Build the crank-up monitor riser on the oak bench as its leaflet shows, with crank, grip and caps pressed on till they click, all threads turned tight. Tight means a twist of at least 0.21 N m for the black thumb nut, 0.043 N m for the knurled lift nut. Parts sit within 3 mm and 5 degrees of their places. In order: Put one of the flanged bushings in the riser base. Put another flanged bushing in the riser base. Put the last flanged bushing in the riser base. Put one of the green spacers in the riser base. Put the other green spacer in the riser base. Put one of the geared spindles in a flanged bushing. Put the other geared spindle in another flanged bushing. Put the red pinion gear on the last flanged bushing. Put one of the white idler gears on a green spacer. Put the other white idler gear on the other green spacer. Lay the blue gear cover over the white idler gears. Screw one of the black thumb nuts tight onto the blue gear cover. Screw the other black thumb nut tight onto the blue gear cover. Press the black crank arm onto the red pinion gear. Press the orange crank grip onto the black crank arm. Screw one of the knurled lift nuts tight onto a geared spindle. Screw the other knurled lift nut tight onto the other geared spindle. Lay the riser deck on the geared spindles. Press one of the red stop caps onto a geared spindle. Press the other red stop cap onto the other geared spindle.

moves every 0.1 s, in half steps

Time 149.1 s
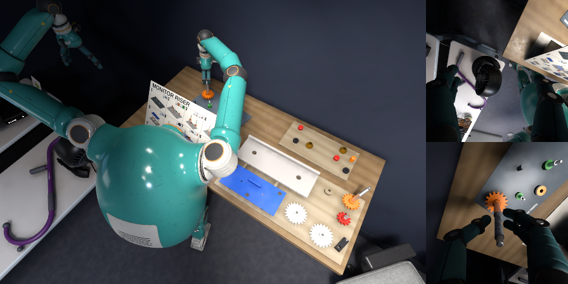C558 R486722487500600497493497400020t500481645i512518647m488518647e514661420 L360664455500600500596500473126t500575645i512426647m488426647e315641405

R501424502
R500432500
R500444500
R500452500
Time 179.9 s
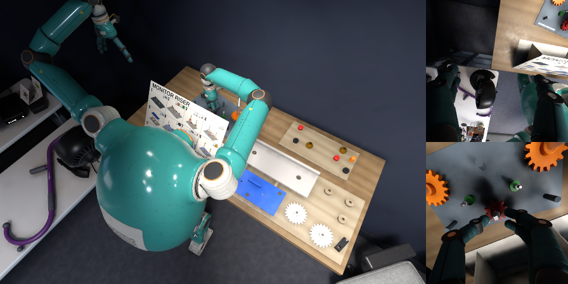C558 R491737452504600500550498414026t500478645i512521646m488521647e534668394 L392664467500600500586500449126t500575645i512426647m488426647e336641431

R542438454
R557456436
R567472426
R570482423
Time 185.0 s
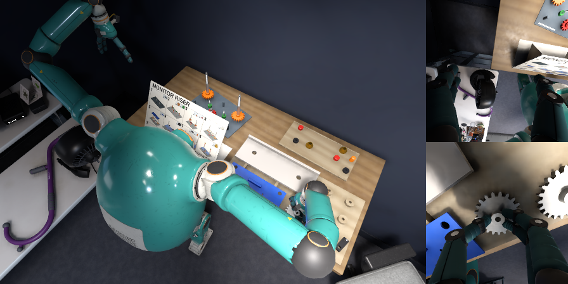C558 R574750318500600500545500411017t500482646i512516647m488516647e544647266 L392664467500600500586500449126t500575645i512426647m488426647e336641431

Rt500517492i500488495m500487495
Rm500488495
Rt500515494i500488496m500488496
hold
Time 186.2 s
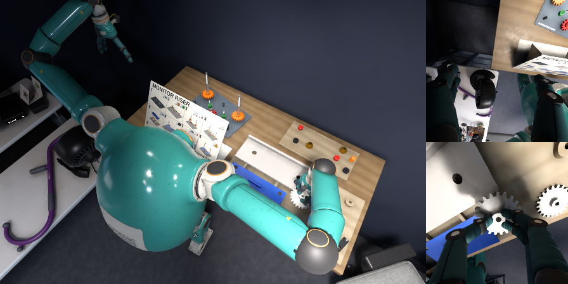C558 R577732332500600500545500411013t500485644i512515646m488515646e546647268 L392664467500600500586500449126t500575645i512426647m488426647e336641431

R476434588e541514532
R469442589
R461448591500498503500
R456452591
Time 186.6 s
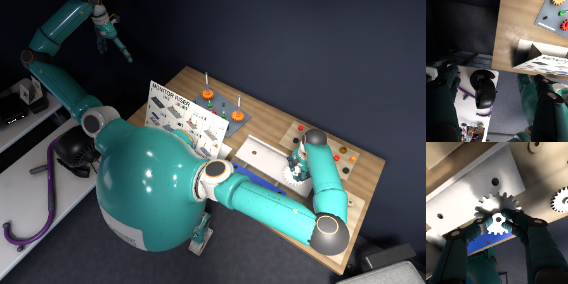C558 R570719351500600500545500411013t500485644i512515646m488515646e555649277 L392664467500600500586500449126t500575645i512426647m488426647e336641431

R452454592
R450458591
R447460591
R446462590
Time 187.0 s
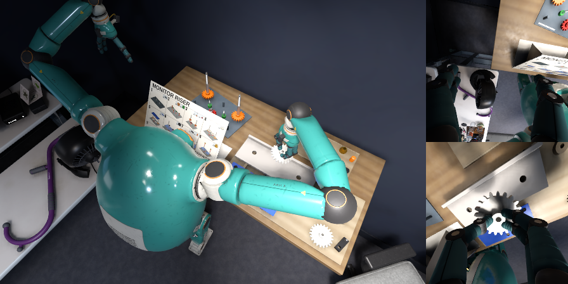C558 R559710371500600500545500411013t500485644i512515646m488515646e566650294 L392664467500600500586500449126t500575645i512426647m488426647e336641431

R444466591
R442468591500498500500e522496609
R440472590e514490612
R439472591
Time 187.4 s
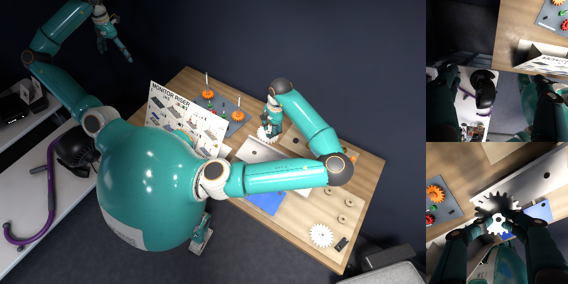C558 R546703391501600499546499411013t500485644i512515646m488515646e571649318 L392664467500600500586500449126t500575645i512426647m488426647e336641431

R439476591501500501500
R436480591
R437482590
R436486591500498500500e470490605
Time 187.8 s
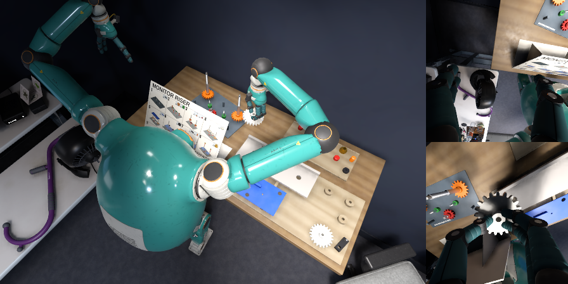C558 R533699411500600500546500411013t500485644i512515646m488515646e569648342 L392664467500600500586500449126t500575645i512426647m488426647e336641431

R433490591e460488604
R435494590
R435498590
R432502590501500501500
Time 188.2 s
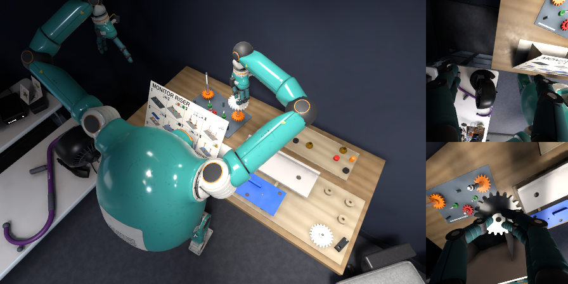C558 R518698431500600499547499412013t500485644i512515646m488515646e559647365 L392664467500600500586500449126t500575645i512426647m488426647e336641431

R432508590
R432516590
R432522587
R435534584503498500500
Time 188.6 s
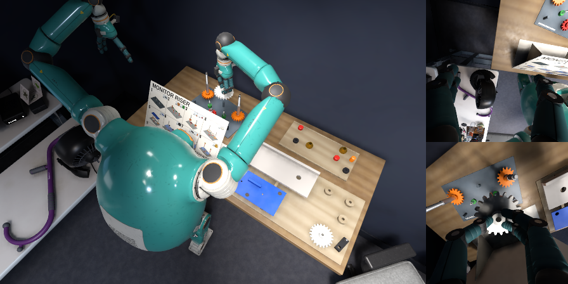C558 R504702450500600499547499412013t500485644i512515646m488515646e544649384 L392664467500600500586500449126t500575645i512426647m488426647e336641431

R439544580
R441560574
R447574566
R461586551
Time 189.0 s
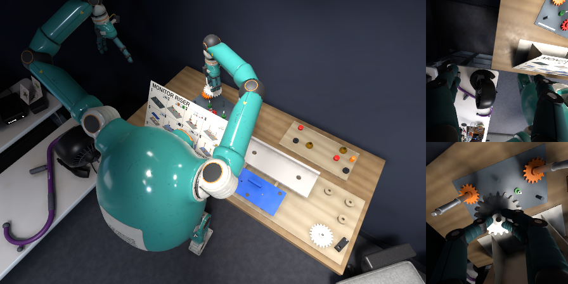C558 R491715465500600499548500412013t500485644i512515646m488515646e527657397 L392664467500600500586500449126t500575645i512426647m488426647e336641431

R472592537
R483584523
R492568511
R499542504t500513495i500487495m500488495
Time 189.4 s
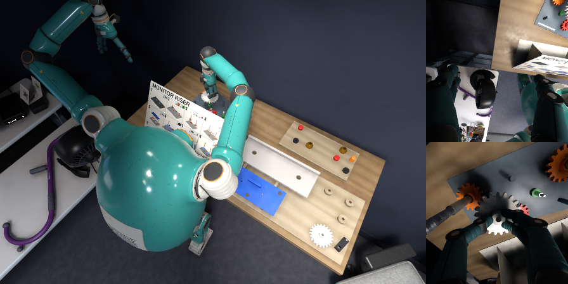C558 R488732469500600500548500412013t500485644i512515646m488515646e520668401 L392664467500600500586500449126t500575645i512426647m488426647e336641431

R499524501
R500510500500500500500
hold
hold
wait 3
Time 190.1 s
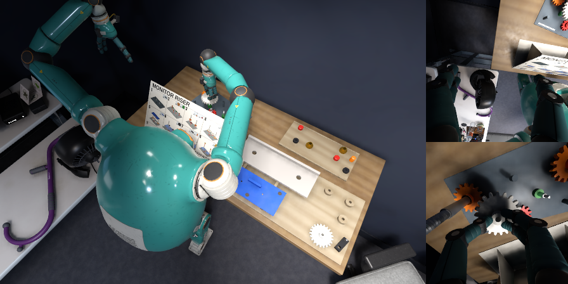C558 R488734469500600500548500412013t500484645i512514646m488514646e519669401 L392664467500600500586500449126t500575645i512426647m488426647e336641431

hold
R499506499499510496500
R496514499499518493500
R496518499500514494500
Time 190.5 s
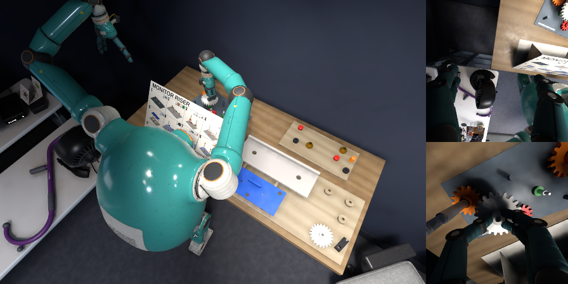C558 R488736469503600499541498409013t500484645i512514646m488514646e518670402 L392664467500600500586500449126t500575645i512426647m488426647e336641431

R499518501
R500518500
R500518500
R500510500
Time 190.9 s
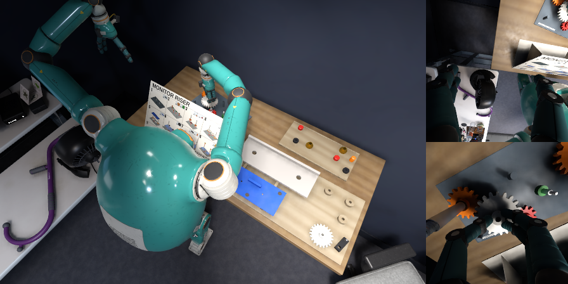C558 R488739469503600500540498408013t500484645i512514646m488514646e517672402 L392664467500600500586500449126t500575645i512426647m488426647e336641431

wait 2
R500500500
R500504500
R500508500
R500508500
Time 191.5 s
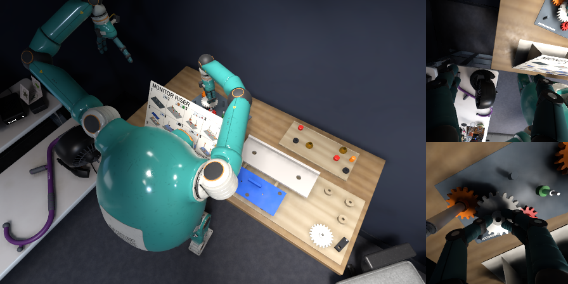C558 R488740469503600500540498408013t500484645i512514646m488514646e517673402 L392664467500600500586500449126t500575645i512426647m488426647e336641431

R500508500
R500510500
R500510500
R500508500
